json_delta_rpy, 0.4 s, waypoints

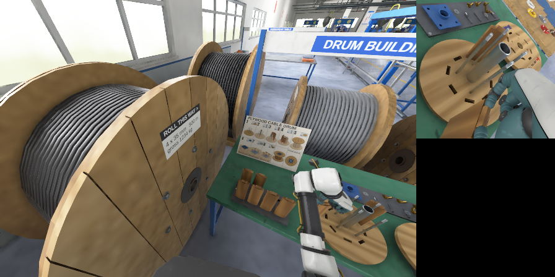R 455 -417 968, 0 1 -100, 13 -99 -1, 15, tips 18 26 107, 19 66 108, 6 45 62, -10 42 56, -22 42 51. Base. Head 12 39. Camera 76 14 1564, 76 16 -63, 21 -98 0

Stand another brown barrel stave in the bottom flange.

{"arm": {"position": {"x": -63.7, "y": -140.4, "z": -0.5}, "rotation": {"roll": 0.1, "pitch": -0.2, "yaw": 18.7}, "grip": 0.00, "thumb": {"thumb_x": 1.0, "thumb_y": 14.7, "thumb_z": -7.2}, "index": {"index_x": 1.8, "index_y": -15.5, "index_z": -7.9}, "middle": {"middle_x": 0.0, "middle_y": 0.0, "middle_z": -0.1}, "ring": {"ring_x": -0.1, "ring_y": 0.2, "ring_z": -0.3}, "little": {"little_x": 0.5, "little_y": -0.4, "little_z": 0.4}}, "base": {"forward": 0.0, "left": 0.1, "turn_left": 0.0}}
